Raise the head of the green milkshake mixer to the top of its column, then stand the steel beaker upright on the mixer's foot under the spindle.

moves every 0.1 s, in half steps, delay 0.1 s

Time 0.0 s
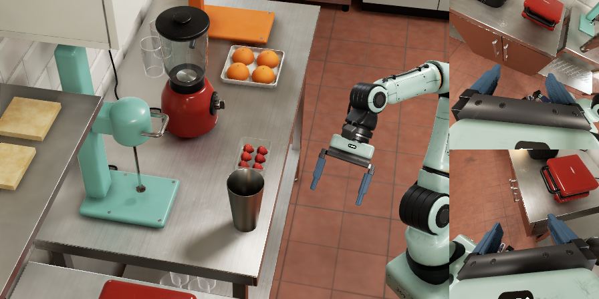C545 R558816525467566433407487533094e640798601 L612816429425566507501490600094e707790478

hold
R499500501501500501500
R490502504504498504500
R477504509511496511500
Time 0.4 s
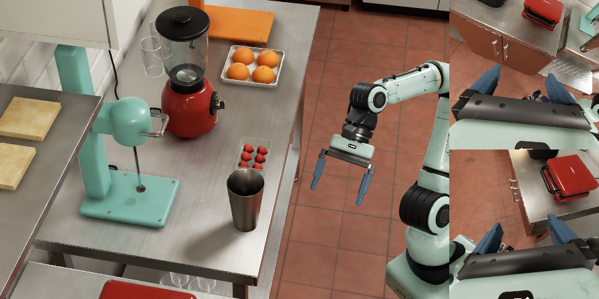C545 R558816525467566433407487533094e640798601 L612816429425566507501490600094e707790478

R461508517521492521500
R444512523531488531500
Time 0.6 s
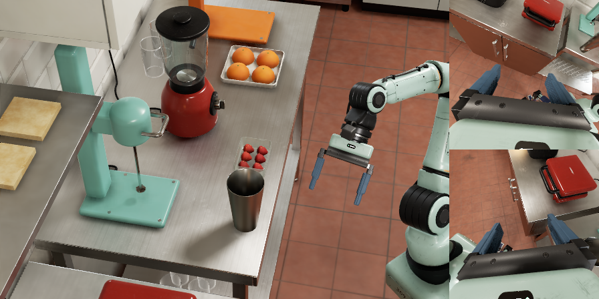C545 R556817525466567434407484532094e639797600 L612816429425566507501490600094e707790478

R427514535541484538500
R411516542553480543500e467470468
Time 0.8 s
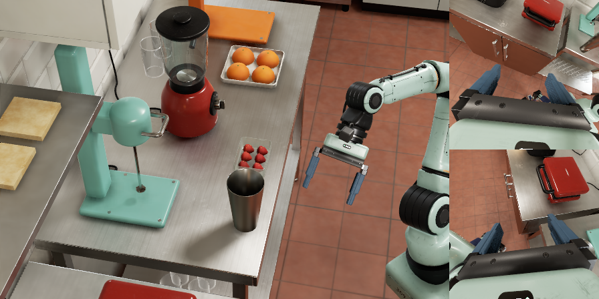C545 R552817527462569439407473527094e637796599 L612816429425566507501490600094e707790478

R397514553564474549500e461468459
R386514562577468550500e456466454
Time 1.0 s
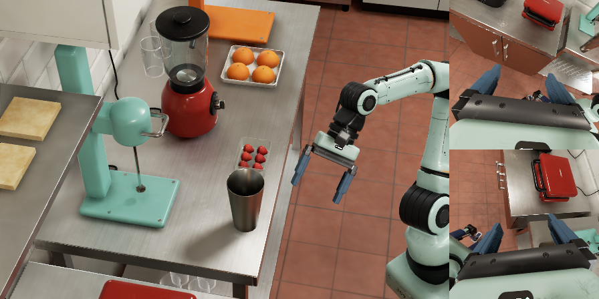C545 R545819531457573447410459517094e634794597 L612816429425566507501490600094e707790478

R378512570587462552500e447468454
R372506579598458549500
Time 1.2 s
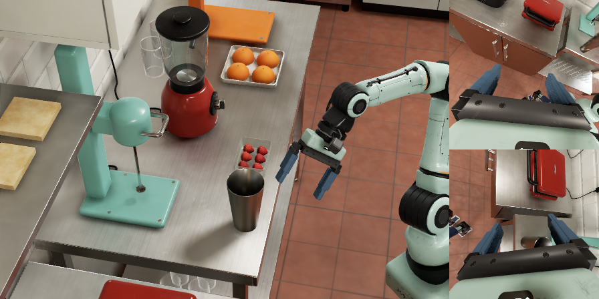C545 R535820536450576459417444498094e630791593 L612816429425566507501490600094e708790478

R368502586606454546500
R365496589615450540500
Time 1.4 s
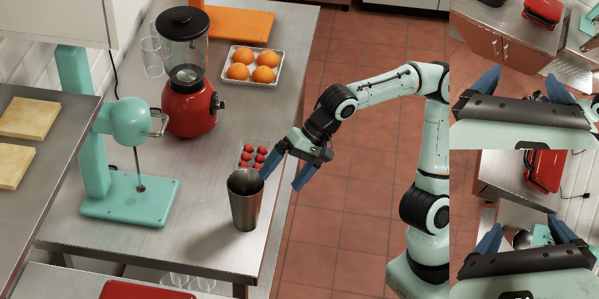C545 R524821542442577473428436471094e625788589 L612816429425566507501491600094e708790478

R366490590622446533500
R368482589627446524500
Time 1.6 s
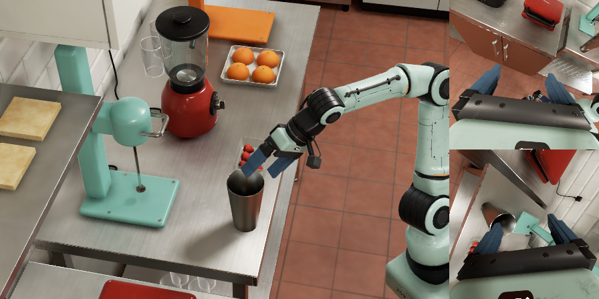C545 R513821550435576491442443441094e619786585 L612816429425566507501490600094e708790478

R372478584632446515500
R378476579633448507500
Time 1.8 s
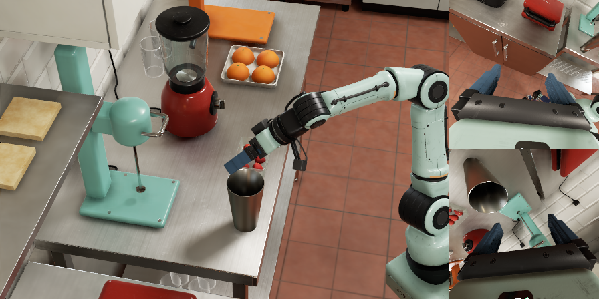C545 R501820558430571507458467415094e612785581 L612816429425566507501490600094e708790478

R387474569633450499500
R396472560629454495500
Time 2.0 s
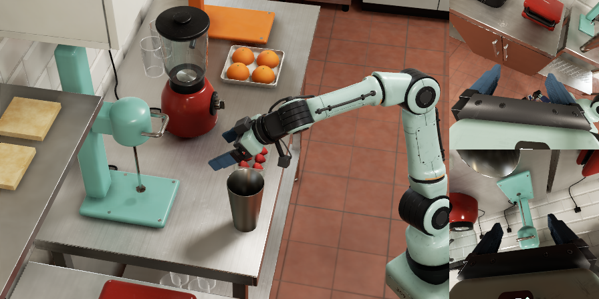C545 R490818565426563522474503404094e605785576 L612816429425566507501490600094e708790478

R403472550623458489500
R410476540616464485500
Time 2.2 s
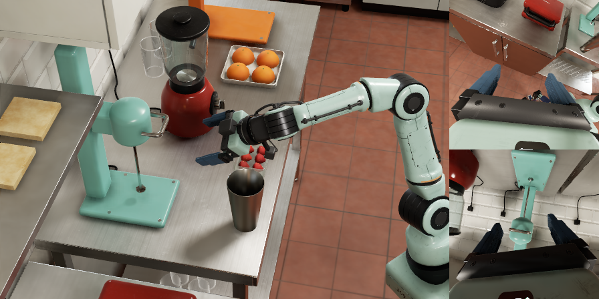C545 R481815571422553534488541410094e598785572 L612816429425566507501490600094e708790478

R420480530607468482500
R431484522597474484500
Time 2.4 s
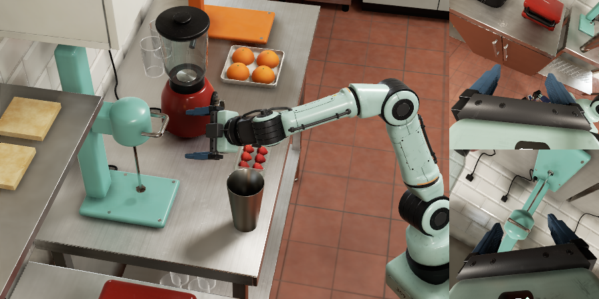C545 R473813575420543542500570429094e592786569 L612816429425566507501490600094e708790478

R442486516583478484500
R453490510571484485500
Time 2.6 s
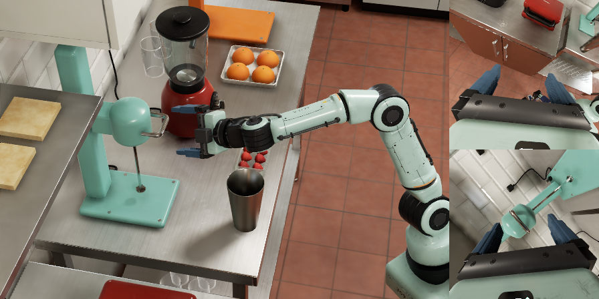C545 R466812577418534547510588454094e587788566 L612816429425566507501490600094e708790478

R463492506554488488500
R475496503540492491500
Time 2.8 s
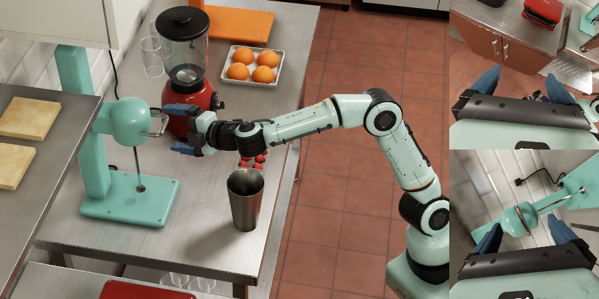C545 R462811578417527549517596476094e583789565 L612816429425566507501490600094e708790478

R486498503523494494500
hold
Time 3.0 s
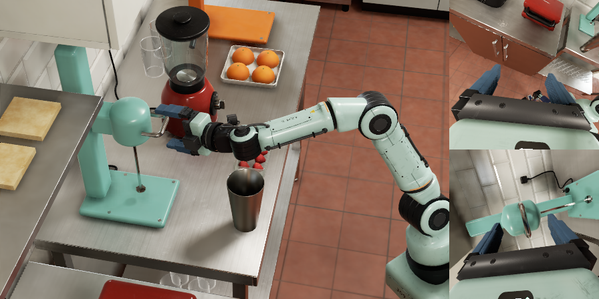C545 R459810578417523550520597490094e581791564 L612816429425566507501490600094e708790478

R499498501
hold
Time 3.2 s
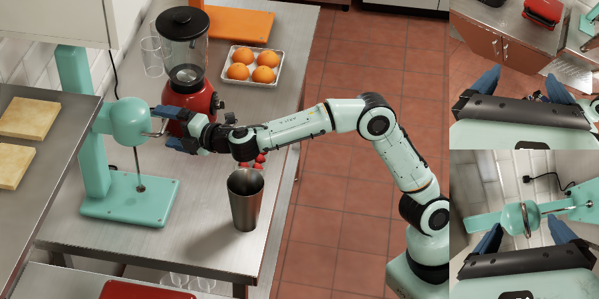C545 R458810579416522550522597495094e581791563 L612816429425566507501490600094e707790478

hold
hold
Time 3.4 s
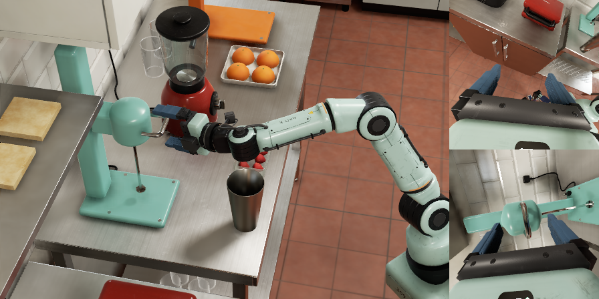C545 R458810579416522550522597495094e581791563 L612816429425566507501490600094e707790478

R490510510500500500460
R480518520501498501460
R480520520501498501460
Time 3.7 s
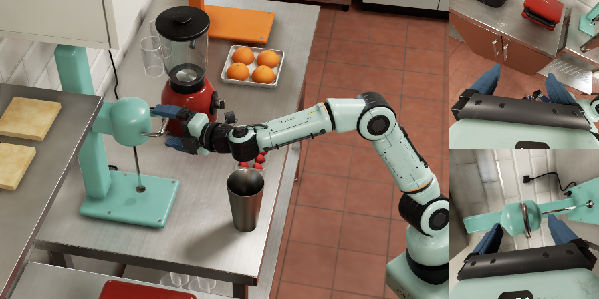C545 R458810579416522550522597495086e581791563 L612816429425566507501490600094e707790478

R487506510500498500460
R497478500500500503460
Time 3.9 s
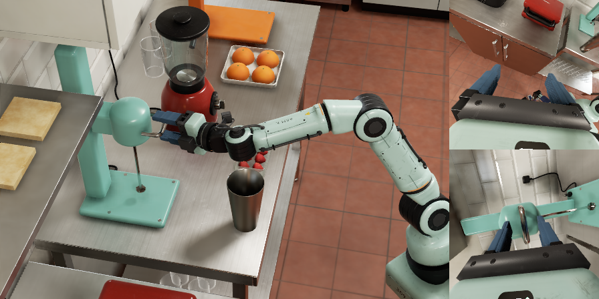C545 R456812581416521550522598495048e579792563 L612816429425566507501490600094e708790478

R500446500501500504481
R500414500501500510500
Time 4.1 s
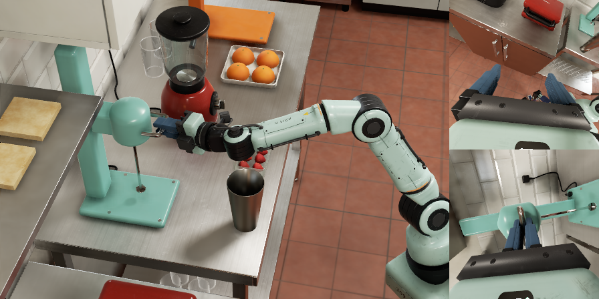C545 R455812581416522549522597495012e579792563 L612816429425566507501490600094e708790478

R500376500502500513500
R500362500503500514500
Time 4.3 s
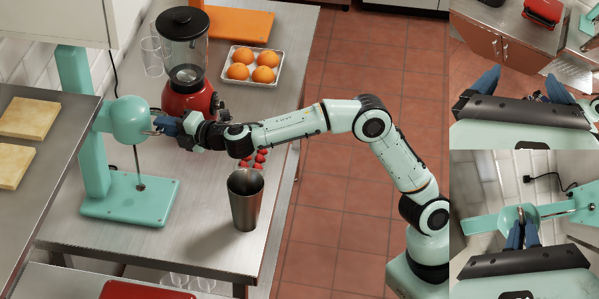C545 R455809581416521549522597495012e579792563 L612816429425566507501491600094e707790478

R500360500503500514500
R500364500502500516500
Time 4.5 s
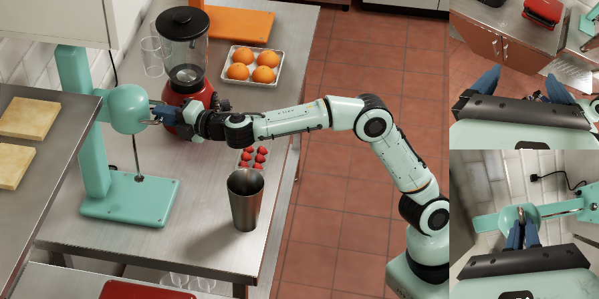C545 R455800581415519549520598496012e579792563 L612816429425566507501491600094e707790478

R500370500502500516500
R500388500503500514500
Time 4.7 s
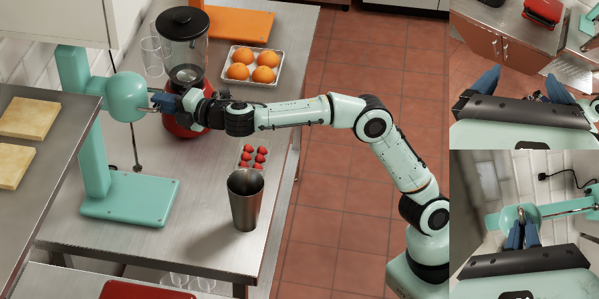C545 R455790581415517550517598496012e579792562 L612816429425566507501491600094e707790478

R500408500
R500430500501500510500
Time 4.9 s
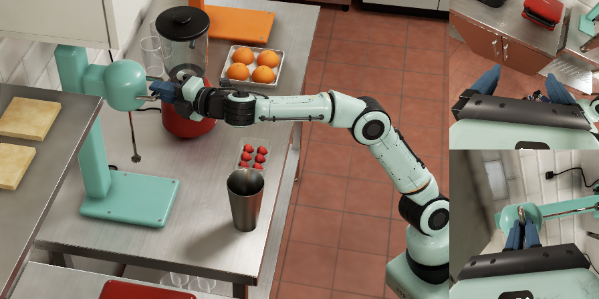C545 R455781581415515550515599497012e577793561 L612816429425566507501491600094e707790478

R500442500
R500456500
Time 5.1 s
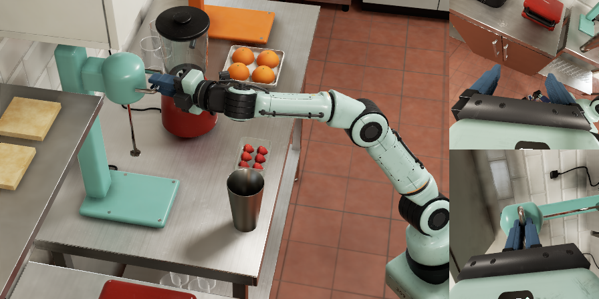C545 R455777581414514550514599497012e576793560 L612816429425566507501491600094e707790478

hold
hold
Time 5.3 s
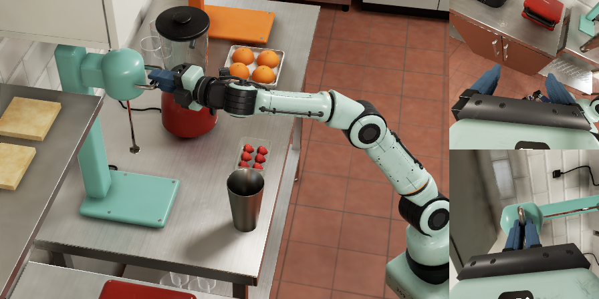C545 R455774581414513550514599497012e575794560 L612816429425566507501491600094e707790478

hold
R500486500501500507540
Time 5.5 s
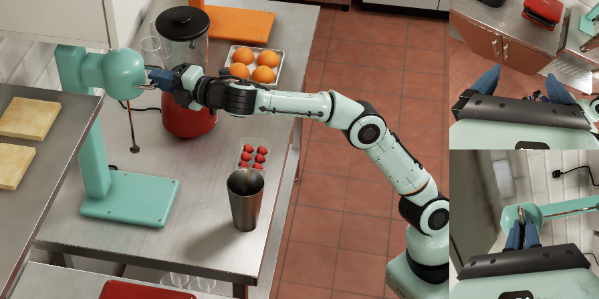C545 R455774581414513550514599497012e575794560 L612816429425566507501491600094e707790478

R503496497503500506540
R515514490508500497540
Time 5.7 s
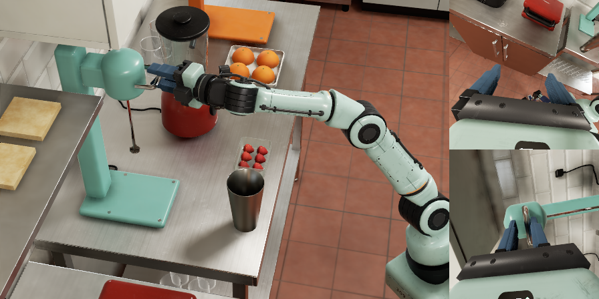C545 R456772582414511550512599497044e575794560 L612816429425566507501491600094e707790478

R532508481517500491540
R556502471527500484535
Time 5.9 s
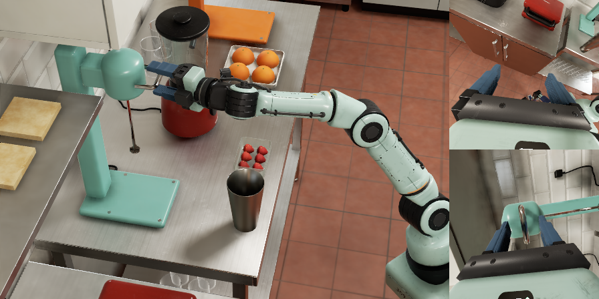C545 R457774580414511550513599500075e576793560 L612816429425566507501490600094e708790478

R572506461532500479500
R585524457537502474500
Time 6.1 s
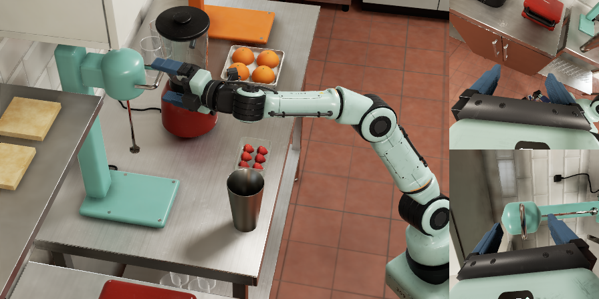C545 R462774578415511551518598508094e581791562 L612816429425566507501490600094e708790478

R589542458537504471500
R593566460535506470500
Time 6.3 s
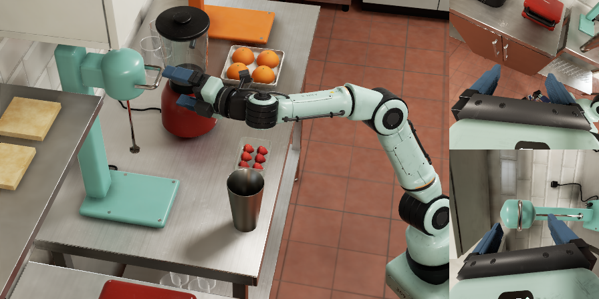C545 R469776574416512553525595519094e586788564 L612816429425566507501490600094e707790478

R596580460534508469500
R597590461532508467500
